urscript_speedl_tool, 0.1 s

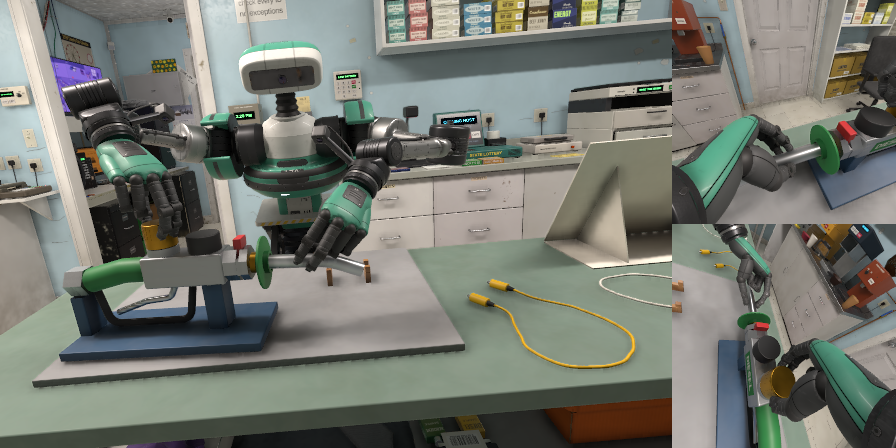R -284 130 563, -3 100 1, 77 3 -64, 40, tips 14 19 124, 24 74 125, 6 73 125, -10 40 64, -21 40 58. L -63 196 556, -60 80 -4, 3 7 100, 14, tips 16 -31 124, 24 -60 125, 4 -61 125, -10 -43 56, -22 -42 51. Base. Camera 329, -2 26 97, 100 9 0

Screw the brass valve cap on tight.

speedl(in_tool([0.000, 0.005, -0.001, 0.03, 0.05, 1.87]), a=5) # right
rq_move(190) # right
set_thumb([0.009, 0.009, -0.010]) # right
set_index([0.002, -0.014, -0.010]) # right
set_middle([0.001, -0.012, -0.012]) # right
set_ring([0.000, 0.000, -0.018]) # right
set_little([0.000, 0.000, 0.000]) # right
speedl(in_tool([0.000, 0.000, 0.000, 0.00, 0.00, 0.00]), a=5) # left
rq_move(255) # left
set_thumb([0.000, 0.000, 0.000]) # left
set_index([0.000, 0.000, 0.000]) # left
set_middle([0.000, 0.000, 0.000]) # left
set_ring([0.000, 0.000, 0.000]) # left
set_little([0.000, 0.000, 0.000]) # left
set_base([0.000, 0.000, 0.00])
